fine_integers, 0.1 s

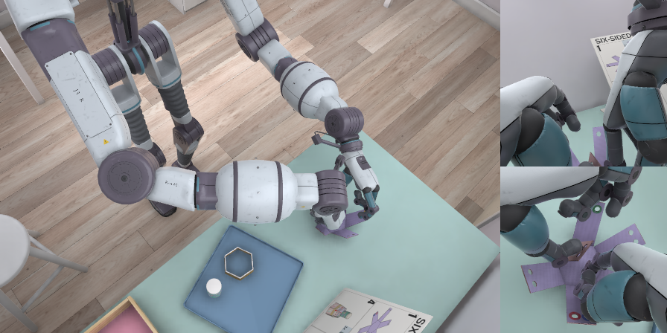R 686 68 857, -57 -3 -82, 79 24 -56, 0, tips 45 96 117, 40 135 150, 7 50 80. L 776 139 888, 38 -45 -81, -89 7 -45, 29, tips 24 -24 133, 24 -93 135, 9 -54 93. Base. Camera 853 -400 1932, -31 35 -88, 68 73 6
68584,6835,85737,-16090,-20760,5356,0,4470,9605,11730,4020,13506,15027,736,5023,8011,77569,13879,88830,19147,-22926,9685,2870,2441,-2420,13291,2447,-9256,13539,861,-5405,9262,0,0,0

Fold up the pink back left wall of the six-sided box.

68440,6827,85140,-15966,-20631,5638,0,4460,9614,11734,4134,14206,14726,736,5024,8002,77840,12573,87350,19074,-22784,9932,2887,2483,-2403,13304,2453,-9284,13562,863,-5416,9228,1,0,0
